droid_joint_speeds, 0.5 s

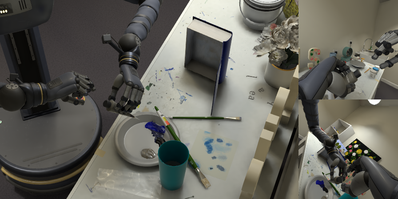R joints 91 21 -95 82 -21 35 93, 534 129 267, 10 61 -79, -25 78 57, 20, tips 15 22 124, 16 72 125, 6 44 75, -10 40 66, -21 39 60. L joints 5 53 -15 124 22 -27 81, 546 209 194, 50 -68 -53, -86 -31 -41, 28, tips 15 -23 124, 21 -66 125, 4 -67 125, -12 -68 122, -28 -63 109. Torso joints 634. Camera 1460 -18 1374, -59 22 -78, 35 94 0

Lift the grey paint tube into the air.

[-0.03, 0.04, -0.04, 0.14, 0.05, -0.32, 0.16, 0.79, 0.000, 0.000, 0.000, 0.000, 0.000, 0.000, 0.000, 0.000, 0.000, 0.000, 0.000, 0.000, 0.000, 0.000, 0.000, 0.02, -0.04, -0.04, 0.02, -0.01, 0.03, -0.03, 0.86, 0.000, 0.000, 0.000, 0.000, 0.000, 0.000, 0.000, 0.000, 0.000, 0.000, 0.000, 0.000, 0.000, 0.000, 0.000, 0.000]
